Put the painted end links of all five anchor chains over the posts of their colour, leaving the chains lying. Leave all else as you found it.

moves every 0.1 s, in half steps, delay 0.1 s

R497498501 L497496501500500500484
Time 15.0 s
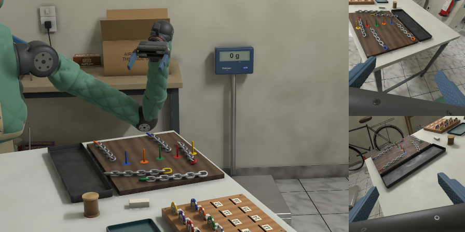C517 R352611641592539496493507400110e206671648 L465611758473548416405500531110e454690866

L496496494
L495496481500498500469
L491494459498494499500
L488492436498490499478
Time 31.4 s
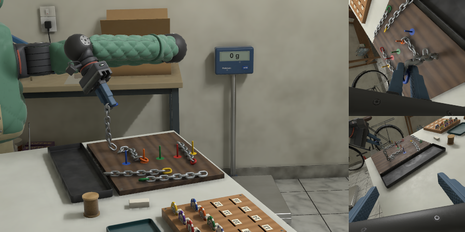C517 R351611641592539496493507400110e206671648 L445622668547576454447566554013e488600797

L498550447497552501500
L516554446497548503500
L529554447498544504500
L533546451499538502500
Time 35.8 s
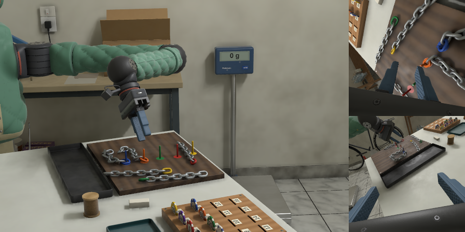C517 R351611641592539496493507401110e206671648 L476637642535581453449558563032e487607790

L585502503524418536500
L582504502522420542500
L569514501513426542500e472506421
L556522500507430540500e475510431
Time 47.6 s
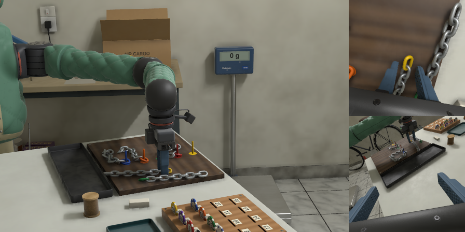C517 R351611641592539496493507400110e206671648 L486656621500600500525500403032e469611746

hold
hold
hold
hold
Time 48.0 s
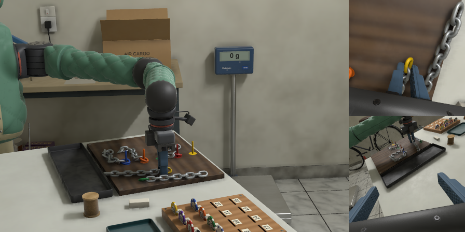C517 R351611641592539496493507400110e206671648 L486656621500600500525500403013e469611746

L505492504
L514484508498498499500
L526472511493494497500
L536462517487488495500
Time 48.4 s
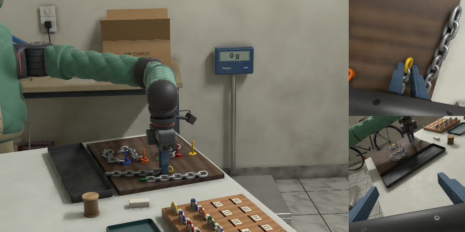C517 R351611641592539496493507401110e206671648 L488654621500600499526499404013e470610748

L543456531480478492500
L547456543472472488500
L547458559466464482500
L540464571462458478500
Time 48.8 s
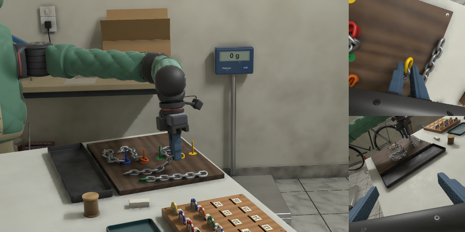C517 R351611641592539496493507400110e206671648 L497646627508599485540483410013e477609761

L528476579461458475500
L519488584463460474500
L510500574469466476500
L507506566476470479500
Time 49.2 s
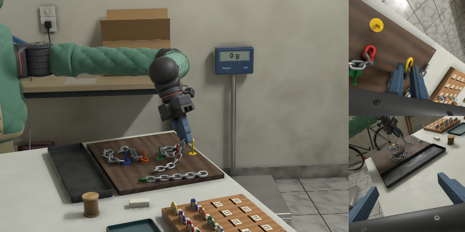C517 R351611641592539496493507400110e206671648 L504641643534587465558451435013e487610789

L503510549485478485500
L501510533489486489500
L500508522494492493500
L499504513e500502500
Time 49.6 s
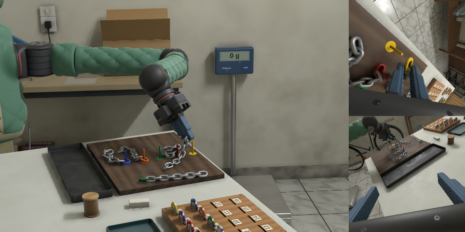C517 R351611641592539496493507400110e206671648 L505644655551576460561436453013e489614802

Le499496491
L497496501
hold
hold
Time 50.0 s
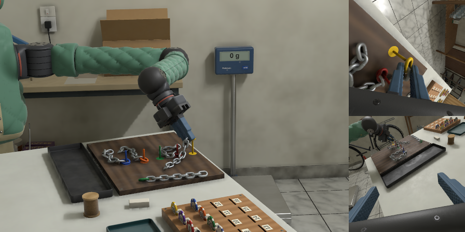C517 R352611641592539496493507400110e207671647 L506645656552576460561435455013e489613804

hold
hold
L496494500
L494494500
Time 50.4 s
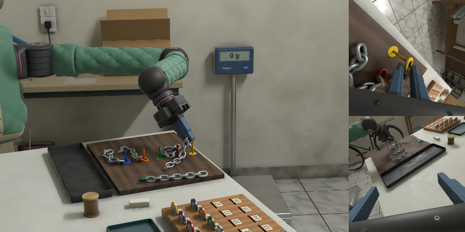C517 R352611641592539496493507400110e207671648 L506645656552576460561435455013e489613804

hold
hold
hold
hold
L501500503
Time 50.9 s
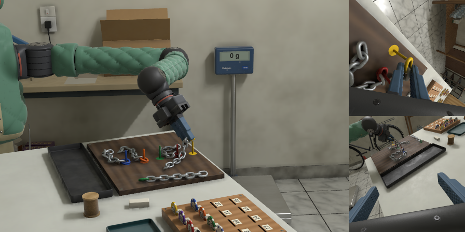C517 R352611641592539496493507400110e207671648 L505645656552576460561435455013e489613804

L503504503
L500508504
L497508503
L497506501
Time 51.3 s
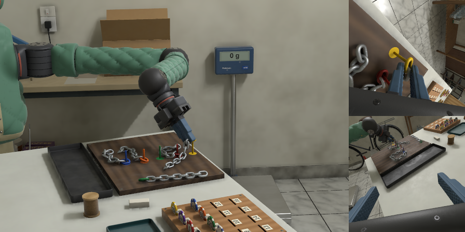C517 R352611641592539496493507400110e207671648 L506647657552576460561435455013e489614804

L498506499
L497506501
L497506501
L497506501
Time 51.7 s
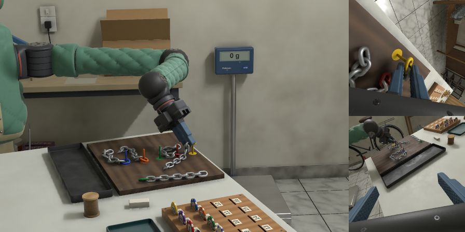C517 R352611641592539496493507400110e207671648 L506649656552576460561435455013e489615804

L497508501
L497506501501500498512
hold
hold
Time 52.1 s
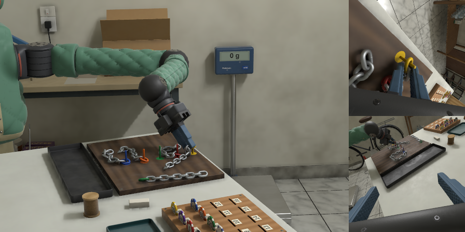C517 R352611641592539496493507400110e207671648 L506651656552576460560435454013e489615804

hold
hold
hold
hold
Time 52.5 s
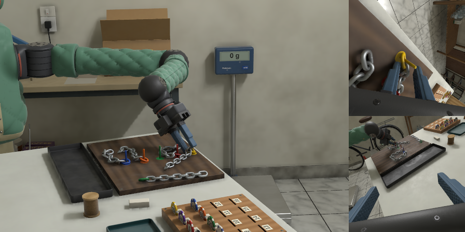C517 R352611641592539496493507400110e207671648 L506652656552576460560435454025e489615804

hold
hold
hold
L495490502
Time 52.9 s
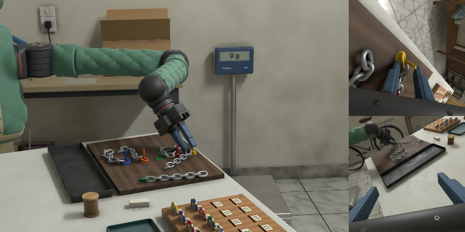C517 R352611641592539496493507400110e207671648 L506652656552576460560435454025e489615804

L490482502500500500507
L486466503
L480452500500502500500
L475444483500506500500
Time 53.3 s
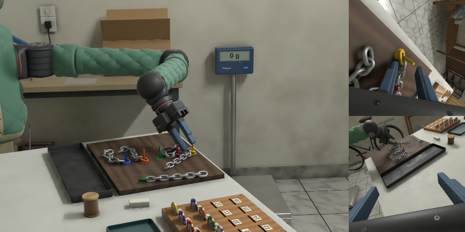C517 R352611641592539496493507400110e207671648 L504648657552576461560435454032e489615804

L469446461500514500500e495482459
L462462434503522503500
L457476415506528507500
L451490404514534512500
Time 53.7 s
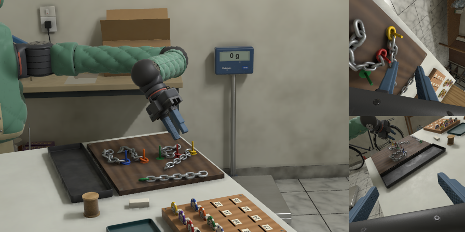C517 R351611641592539496493507400110e206671648 L498638648547577456556436448032e488611797

L449494399525538517500
L446498402536538522500
L445502408542536524500
L451510419543534522500
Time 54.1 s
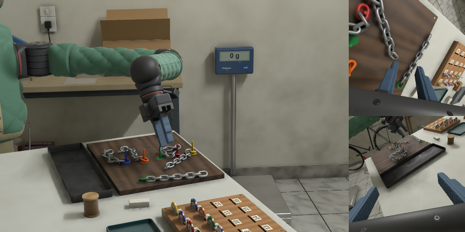C517 R352611641592539496493507400110e206671648 L486638624521591465544459420032e479607764

L458516430542532518500
L468524448538526514500
L476532464530520510500
L486530481519514506500
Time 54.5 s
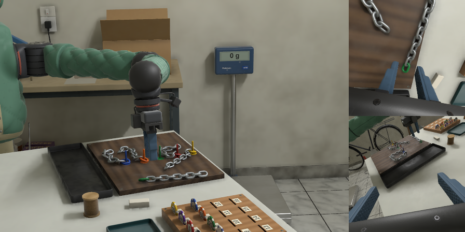C517 R351611641592539496493507400110e206671648 L479642610504599490529489405032e466605742

L492522492510508502500
L498510499504504500500
hold
hold
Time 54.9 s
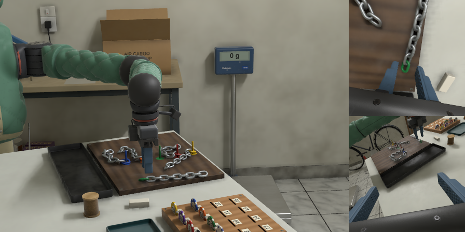C517 R351611641592539496493507400110e206671648 L476648607500600500522500402032e459606733

hold
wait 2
L503498503
L505498504
hold
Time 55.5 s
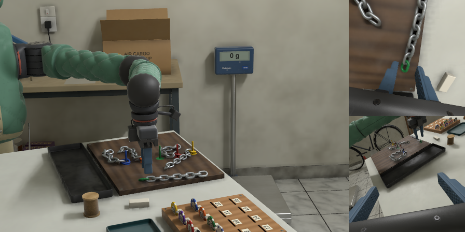C517 R351611641592539496493507401110e206671648 L476648607501600500522500402032e459606733

hold
hold
L498504504500502500500
L498512504500504500500
L500522504500504500500
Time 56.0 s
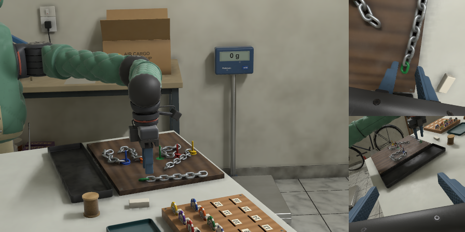C517 R351611641592539496493507400110e206671648 L477648607501600500521500402032e459606733

L498526504499506502500
L498524504
L499516502
L499510502
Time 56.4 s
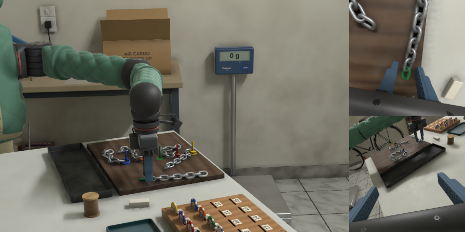C517 R351611641592539496493507400110e206671648 L477655607500600500518500402032e460610733

L498504504500500500468
hold
hold
hold
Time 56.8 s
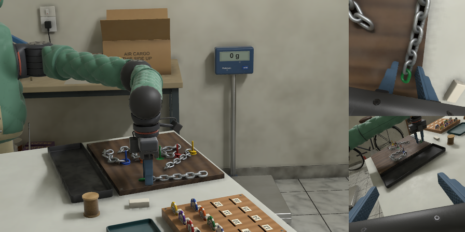C517 R351611641592539496493507400110e206671648 L477656607500600500518500402017e460610734

hold
hold
L499494502
L496488500
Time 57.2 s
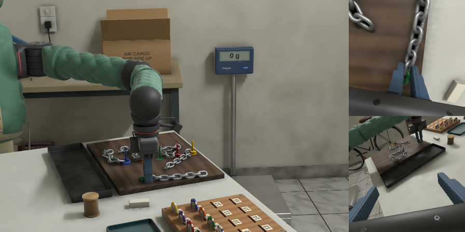C517 R351611641592539496493507400110e206671648 L477656607500600500518500402013e460610733

L491478501500504500500
L482464501504514500500
L473450502512524498500
L464438504520536498500
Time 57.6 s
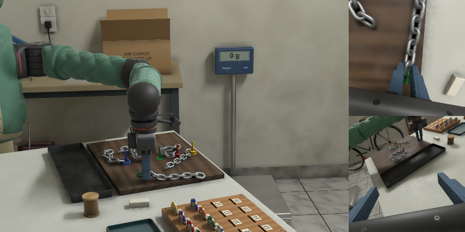C517 R351611641592539496493507400110e206671648 L474651607500600503511503401013e457606731

L456432508528550494500
L451438514537564489500
L448446522543576485500
L459460535543584479500
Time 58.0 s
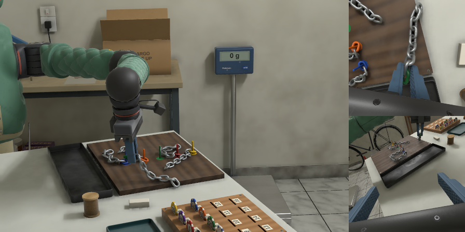C517 R351611641592539496493507401110e206671648 L466639608508598521477522405013e450599723

L478476547539586475500e496460500
L500490558530584474500e520426536
L517502568523584475500e537414563
L540510575515582480500e552422589
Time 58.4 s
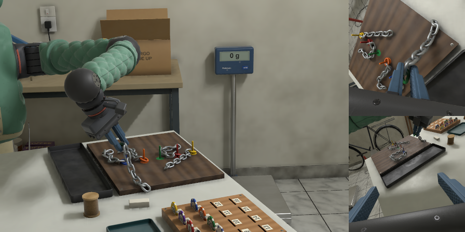C517 R351611641592539496493507400110e206671648 L460634617544584531435554447013e451585727

L556516580511584485500e570450614
L559516577505580493500e579486626
L556522569501576498500e580514631
L549522559500566500500e572534623
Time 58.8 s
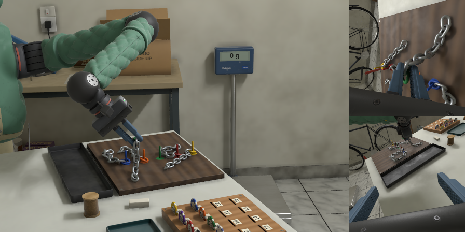C517 R351611641592539496493507400110e206671648 L473638635566575497425566504013e471572762

L540520549499554502500e555540601
L528516536499540502500e535530571
L520514526500526500500e521524543
L511510515500514500500
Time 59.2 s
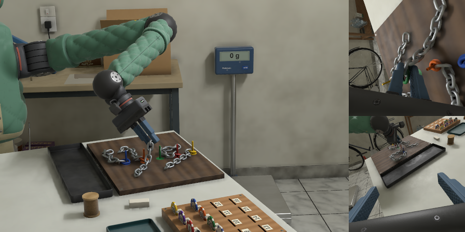C517 R351611641592539496493507400110e206671648 L480643644560576474430565530013e480577779

L503506508
L502500505
hold
hold
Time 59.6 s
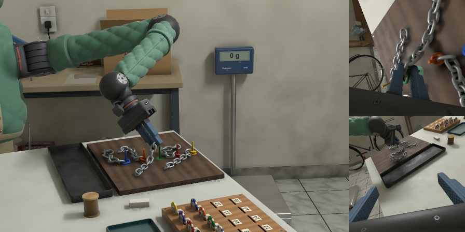C517 R351611641592539496493507400110e206671648 L482645647558576471432565534013e481579784

hold
hold
L497496501
L496496500
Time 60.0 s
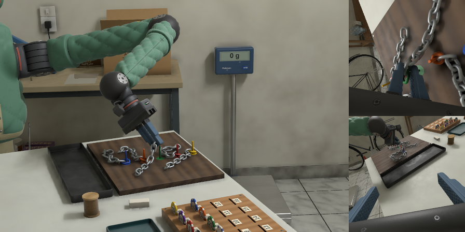C517 R351611641592539496493507400110e206671648 L482645647558576471432565534013e481579784

L496496498
hold
L497496501
L497496503498502499500
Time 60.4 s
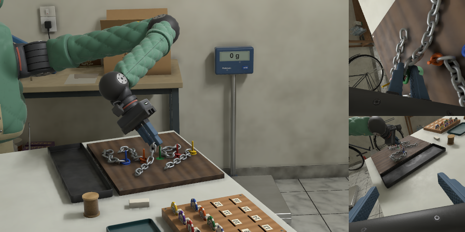C517 R351611641592539496493507400110e206671648 L482645646558576471432565534013e481579783

hold
L501500503500500500500
L503504503
L501506503
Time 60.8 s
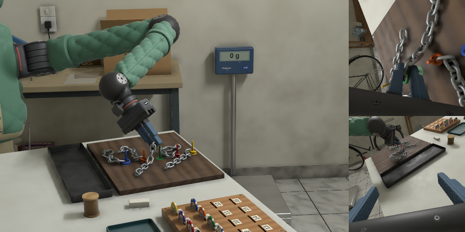C517 R351611641592539496493507400110e206671648 L482646646558576470433565534013e482579784

L499506502
L499508502
L499508502
L499508502
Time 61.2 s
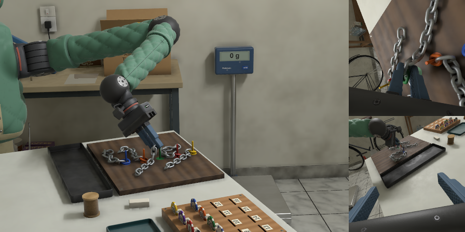C517 R351611641592539496493507400110e206671648 L482648647558576470433566534013e482580783

L497506501
L497506501
L497508501
L499508502500500500512
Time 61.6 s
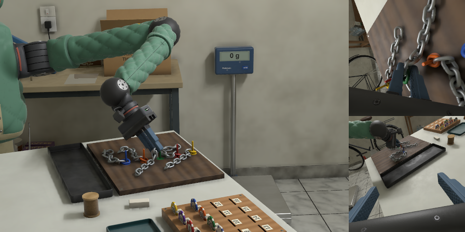C517 R351611641592539496493507400110e206671648 L482650647558576470433566534013e482581783

hold
hold
hold
hold
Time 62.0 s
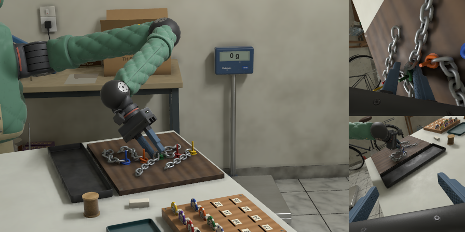C517 R351611641592539496493507400110e206671648 L482651647558576470433565534025e482582783

hold
hold
L497492503
L492486503500500500507
